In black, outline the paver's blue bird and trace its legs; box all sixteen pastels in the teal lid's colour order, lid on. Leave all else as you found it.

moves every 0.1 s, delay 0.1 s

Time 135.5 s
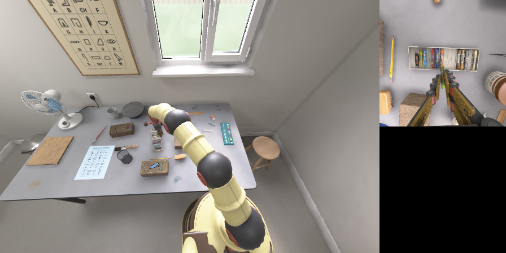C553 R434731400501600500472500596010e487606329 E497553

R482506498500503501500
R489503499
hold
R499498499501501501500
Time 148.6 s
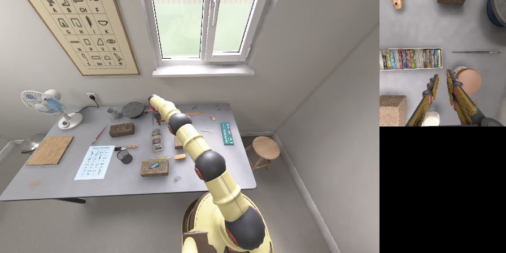C553 R435720429493599509475490596022e493614338 E497553

R551461530500497506500
R551461530500497506500
R551461529500497505500
R549462528500498505500
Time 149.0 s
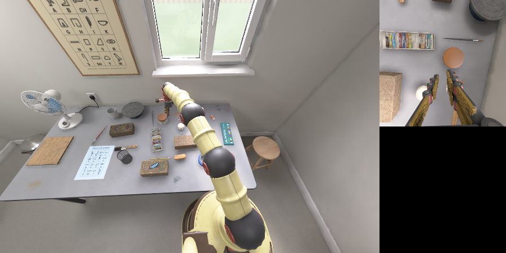C553 R455704441485598509473487595022e507605342 E497553

R544466525500498504500
R539471522500498503500
R531476517500499502500
R525480513500500502500
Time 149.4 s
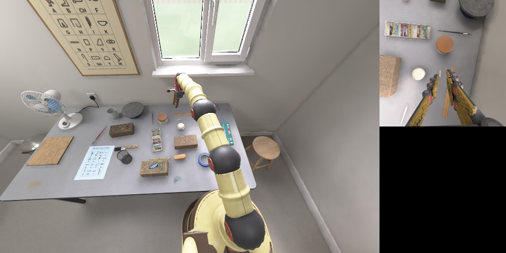C553 R474689454478597508470485594022e520606348 E497553

R517487507
R511492503
R506495499501500500500
hold
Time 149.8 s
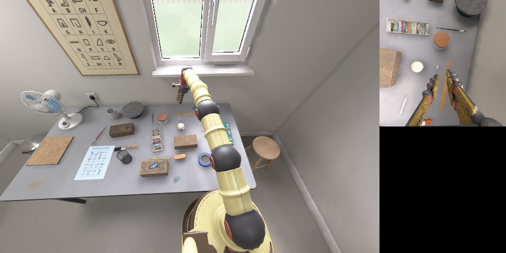C553 R480685458477597508471486594022e523609350 E497553

hold
hold
hold
R501501497e498522506
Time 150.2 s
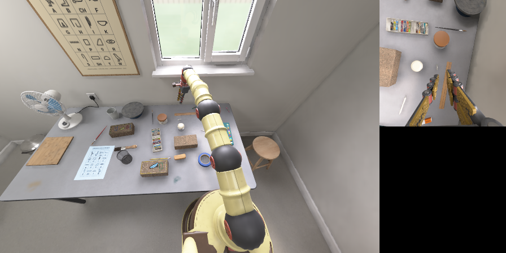C553 R481685458477597508470485594022e523607350 E497553

R501506497e499527506
R501513497e499533506
R502518497e499536506
R502524497e499540505
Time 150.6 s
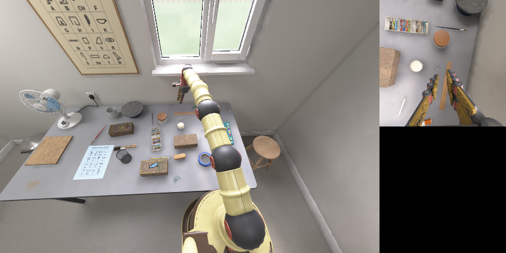C553 R481684458477597508470485594022e523609350 E497553

R502528496e499541505
R501526497e499540505
R501522497e499538505
R501518497e499536505
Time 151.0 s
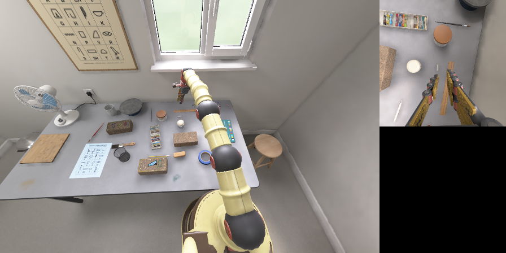C553 R481687458477597508471485594022e523610350 E497553

R502518497e499536505
R502518497e499536505
R502517497e499535505
R501518497e499535505
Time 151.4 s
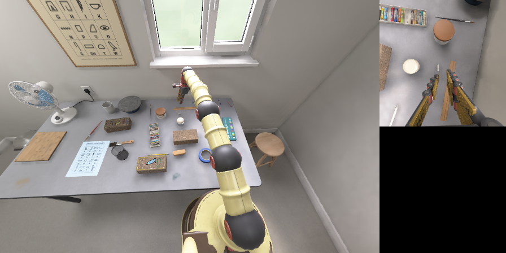C553 R481687458477597508470485594022e523609350 E497553

R501518497e499535505
R501516497e499533505
R501514497e499532505
R502516497e499533505
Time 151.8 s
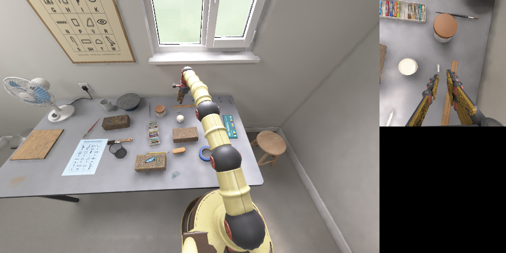C553 R481686458477597508470485594022e523610350 E497553

R502516497e499533505
R502517497e499533505
R501518497e499534505
R501517497e499534505
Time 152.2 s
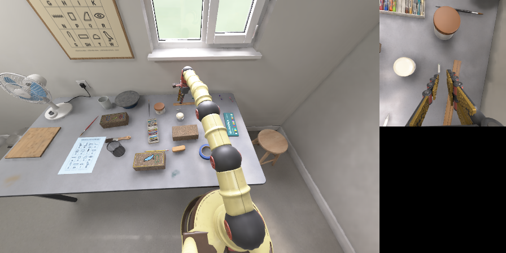C553 R481686458477597508470485594022e523609350 E497553

R501512498e499533505
R501506497e499527505
Re500520505
hold
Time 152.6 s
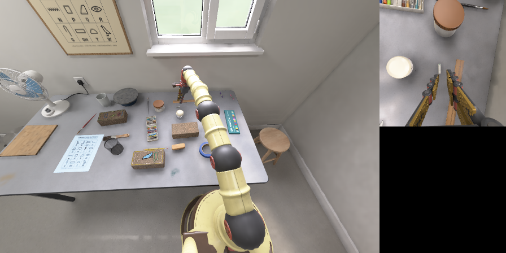C553 R481685458477597508470485594022e523609350 E497553

hold
hold
hold
hold
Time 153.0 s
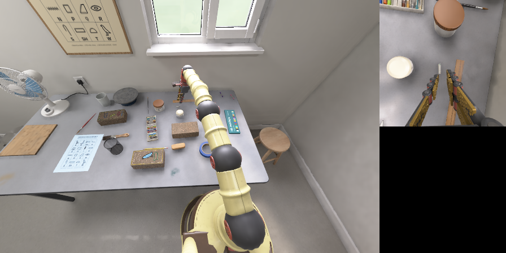C553 R481684458477597508470485594022e523609350 E497553

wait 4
R501499496
hold
hold
hold
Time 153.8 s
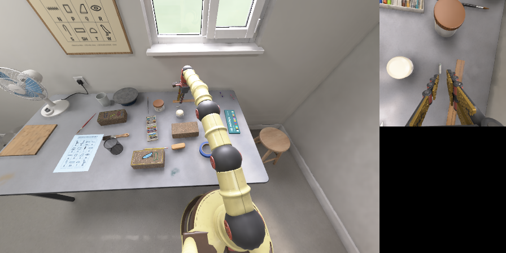C553 R480685458477597508471485594022e523608350 E497553

hold
R498502496500501498500
R495506495501502494500
R490511493501503489500
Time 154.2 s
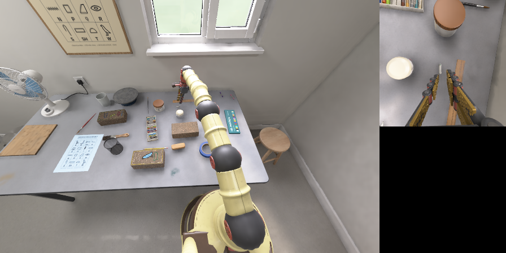C553 R479686457479597508471485595022e522609350 E497553

R488514492502504487500
R490518492502504489500
R494519493501502493500
R499515496500501496500
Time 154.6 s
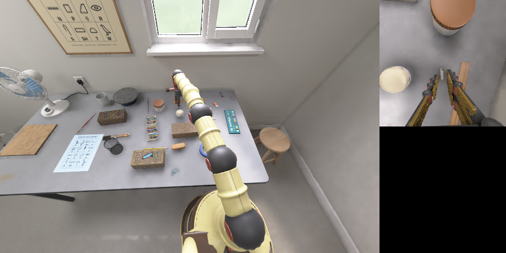C553 R475694455496599511474488596022e514613349 E497553

R500509497
R501504497
hold
hold
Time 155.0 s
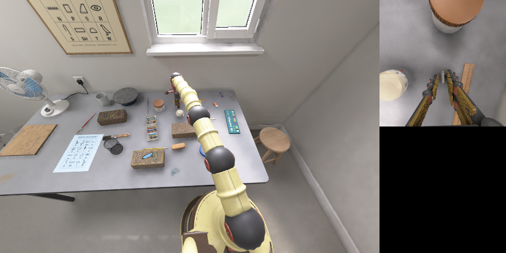C553 R475697455497599511474489596022e512616349 E497553

hold
R502499497
R502501497
R502503497
R501504497
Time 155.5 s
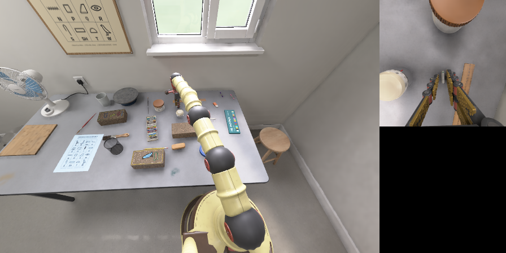C553 R475697455497599511474489596022e512616349 E497553

R501504497
R501504497
R502498497
hold
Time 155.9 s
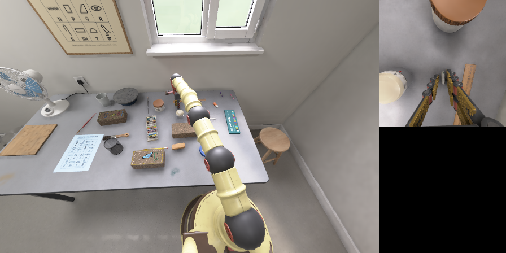C553 R475699456497599511474488596022e512617349 E497553

hold
hold
hold
hold
R502498497501500500493
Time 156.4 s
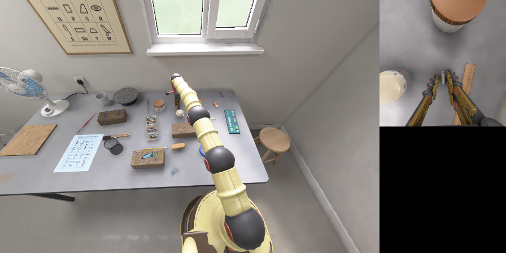C553 R475698455497599511474489596022e512616349 E497553

hold
hold
hold
hold
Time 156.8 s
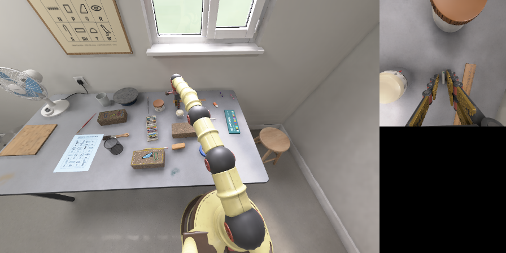C553 R475698455497599512474488596021e513615349 E497553

R501498498500500501500
hold
hold
R501499497500500500493
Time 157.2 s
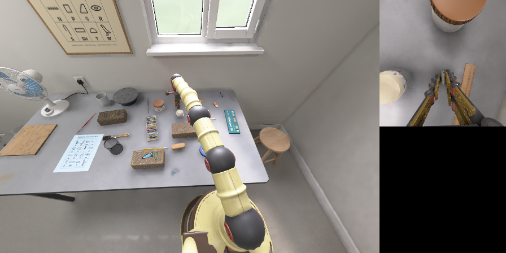C553 R475699455497599511474488596015e513616349 E497553

hold
hold
hold
hold
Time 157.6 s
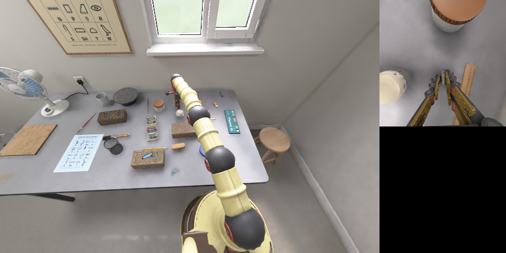C553 R475699455497599511474488596014e513616349 E497553

hold
hold
hold
R501490495500500500497
R498481491
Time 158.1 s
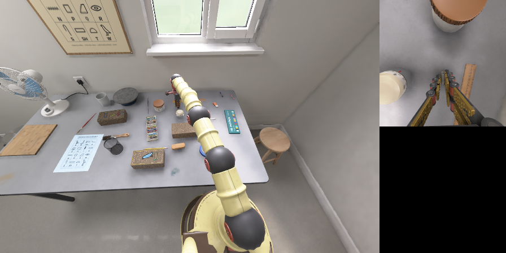C553 R475699455497599511474488596010e513616349 E497553

R491466481
R484458468499500500500
R476455456498501500500
R471463448497501499500
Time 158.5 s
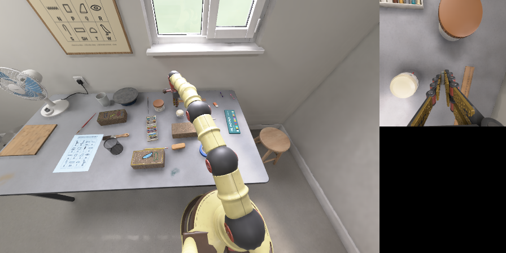C553 R471688448497599511474489596009e511601343 E497553

R467481442497501499500
R465498439496501499500
R464509436496501499500
R464511437496501499500
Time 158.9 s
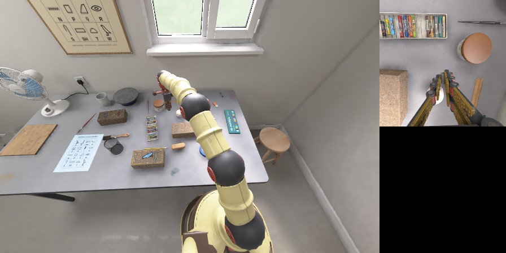C553 R458679426498600508475492597009e506583330 E497553

R465511437496501499500
R466511439496501499500
R468510444
R472509451497500500500
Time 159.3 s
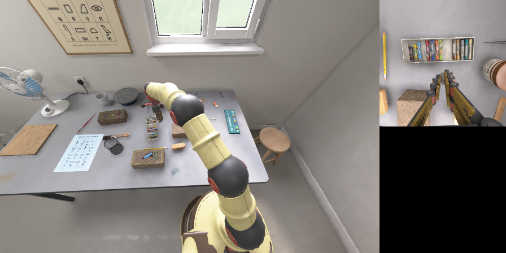C553 R443685401500600504476496597009e499575318 E497553

R478506460
R483505469
R489502479
R494501486
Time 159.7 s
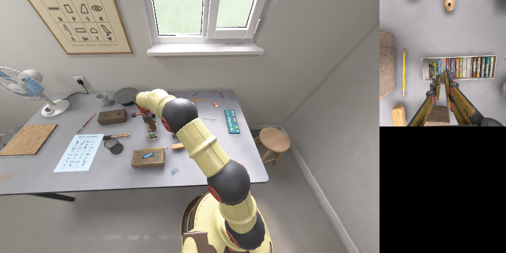C553 R433689384500600502476498597009e495572311 E497553

hold
R500498497499500500500
R501498499
hold
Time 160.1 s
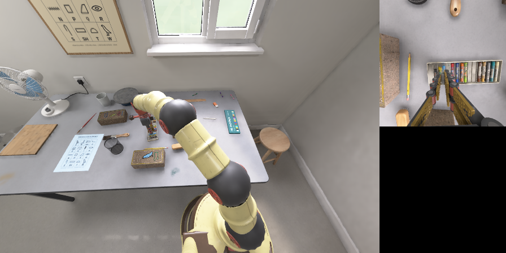C553 R431689381500600501476499597009e494572310 E497553

hold
hold
R501498500
R500497501
hold
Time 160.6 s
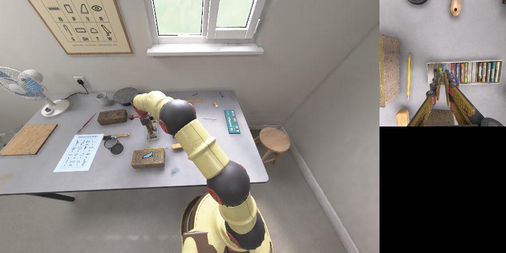C553 R431689381500600500476500597009e493572310 E497553

hold
hold
R503500492
R504502484500501500500
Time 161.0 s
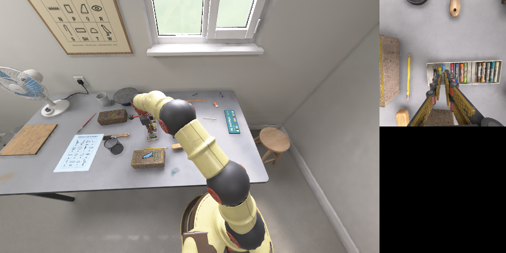C553 R431689380500600500476500597009e494572310 E497553

R505505477
R505507477
R504508484
R502508492500500500506
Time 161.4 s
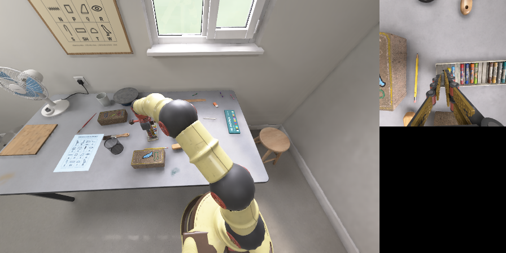C553 R432692373500600501477499597009e494569307 E497553

R501504499
hold
hold
hold
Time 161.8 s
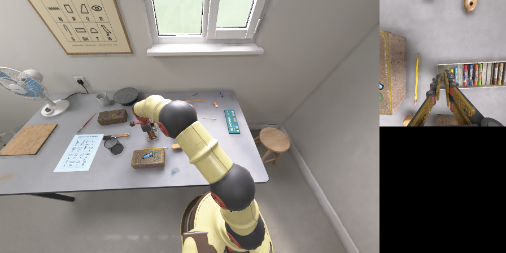C553 R433694372500600501477500597013e494570306 E497553

hold
hold
hold
R503491502
R506484508500500501540
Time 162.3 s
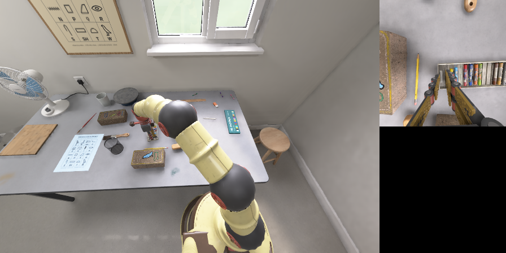C553 R433694372500600500477500597015e494569306 E497553

R515477523502503502540
R525477538503505503540
R534478550505508504540
R538481556506510505540
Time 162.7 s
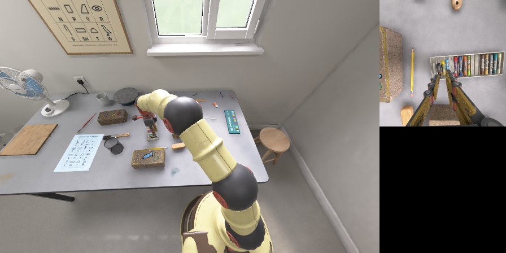C553 R440686384497600503482496598025e501567310 E497553

R539482558507512506540
R538481558508514507540
R538482558509515508535
R539483558509515510500
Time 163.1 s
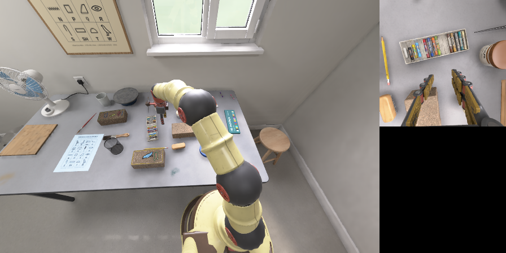C553 R453680405490599512498487599055e509566314 E497553

R540487559509515511500
R540492559509516512500
R539498559508516512500
R539501560508516513500
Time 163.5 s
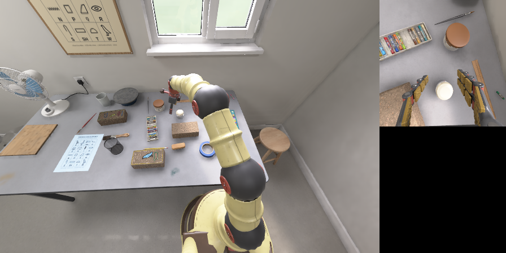C553 R469675429480594527522478595081e519568321 E497553

R540505560508516513500
R540508559507515514500
R539510558507514514500
R539511559506513514500
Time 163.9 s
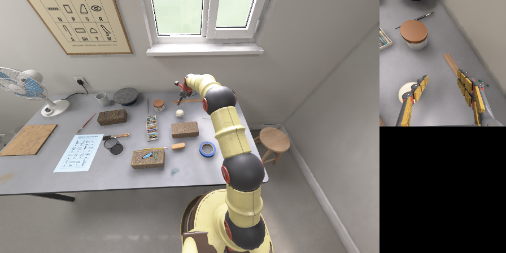C553 R487678457469586542549477584081e531580335 E497553

R538510559506512513500
R537509557506510513500
R533509551505509511500
R530507545504507509500
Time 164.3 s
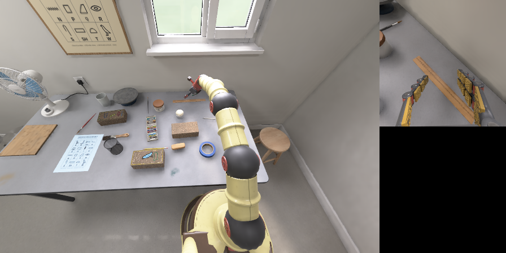C553 R502683481462577552565482574081e539599347 E497553

R523505536503505507500
R518504528503503505500
R512502518502502503500
R507500510
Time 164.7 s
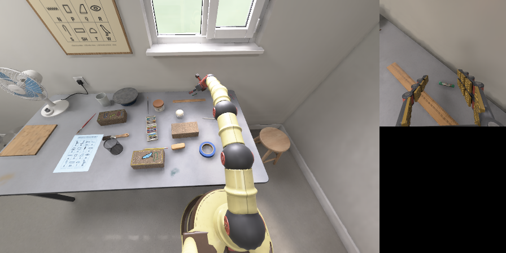C553 R511686496459572556571486569081e544616354 E497553

R503499504501501501500
hold
hold
hold
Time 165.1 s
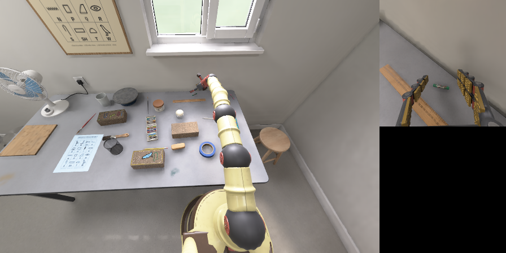C553 R512686498459571557571486569081e545619355 E497553

R501504497500502500500
R501510497499504499500
R500517496499504499500
R500518497499504499500
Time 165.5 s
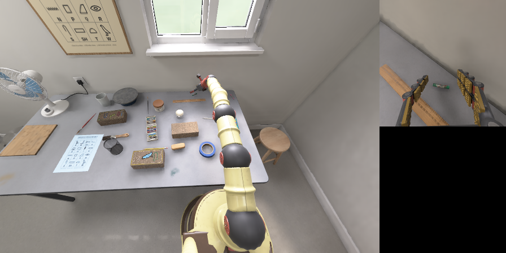C553 R512689498461572557573486567081e544620355 E497553

R501515497
R500508498
R501502497
hold
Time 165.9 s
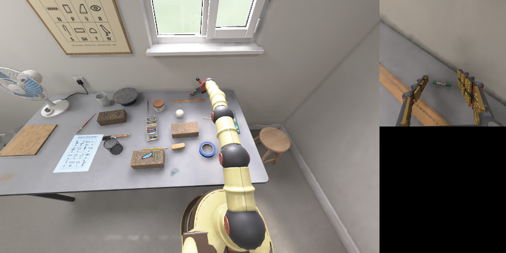C553 R512695498464573558575486564081e543622355 E497553

hold
R500498497
R500499497
R500501497
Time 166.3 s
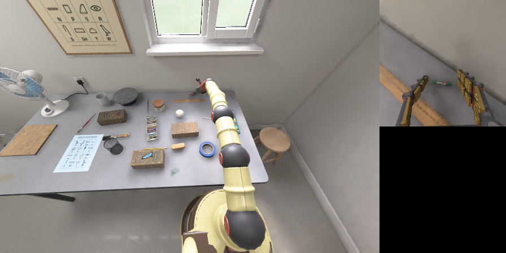C553 R512696498464573558575486564081e543622355 E497553

R501502497
R501504497
R501504498
R501504497
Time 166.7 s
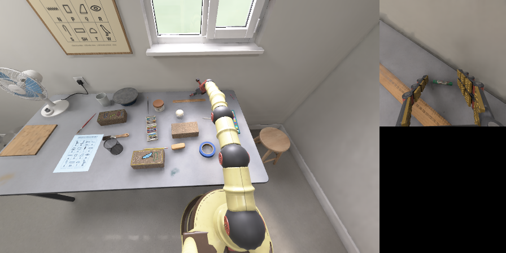C553 R512697498464573558575486564081e543623355 E497553

R501498497
hold
hold
hold
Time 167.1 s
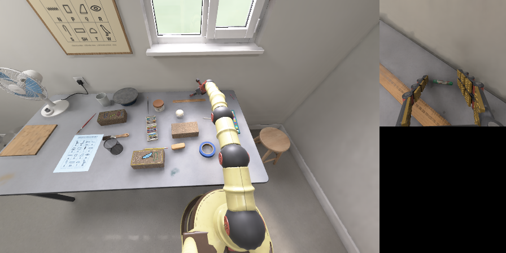C553 R512698498463573558575487564081e543623355 E497553

hold
hold
hold
R501497497500500500466
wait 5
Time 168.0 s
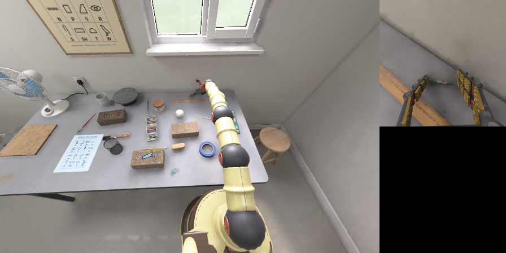C553 R512698498464573558575487564072e543623355 E497553

hold
hold
hold
hold
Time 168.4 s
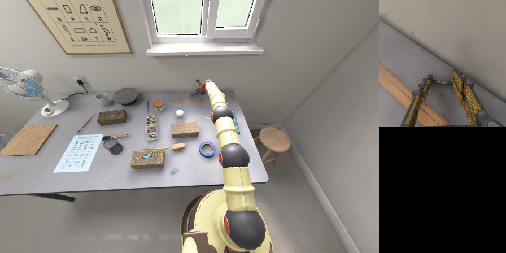C553 R512698498464573558575487564054e543623355 E497553

hold
R501498498500500500490
hold
hold
hold
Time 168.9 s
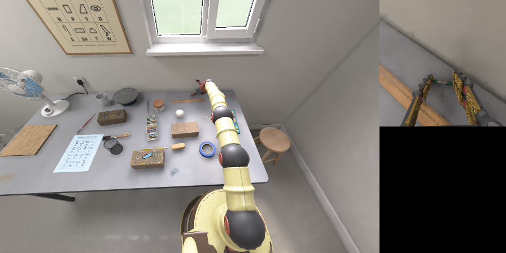C553 R512698498464573558575486564054e543623355 E497553

hold
hold
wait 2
R500498496
R500498495
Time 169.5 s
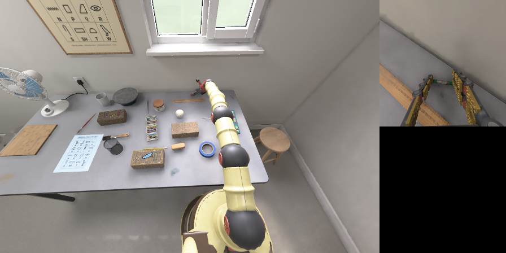C553 R512698498464573558575486564054e543623355 E497553

hold
hold
hold
R499491495
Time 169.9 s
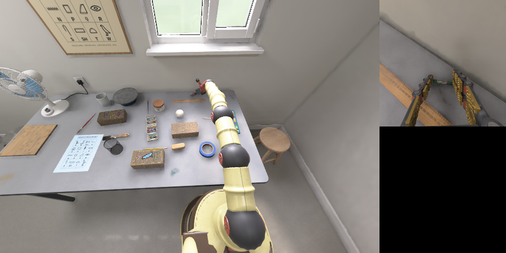C553 R512698498464573558575486564054e543622355 E497553

R496484490500499499500
R486475477501494495500
R477473463502489490500
R468474451503483484500
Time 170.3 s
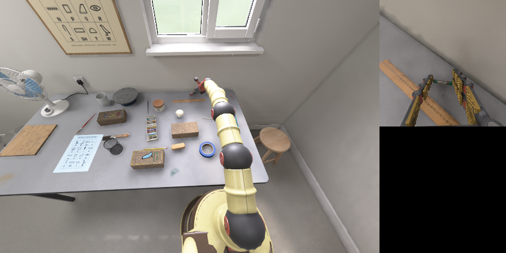C553 R508692491464574557571482568054e541613352 E497553

R464479446503478480500
R463483446502474478500
R466485450501472477500
R468485453501471478500
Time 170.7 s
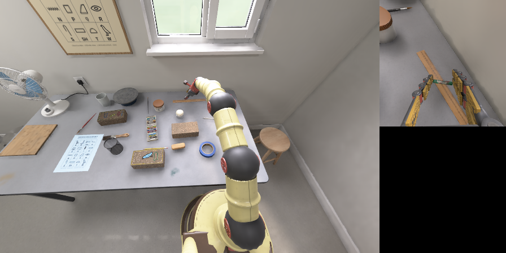C553 R493684471469580551539462584054e533590341 E497553

R470485456501471479500
R471486457500470480500
R472487458500470481500
R472488459500469482500
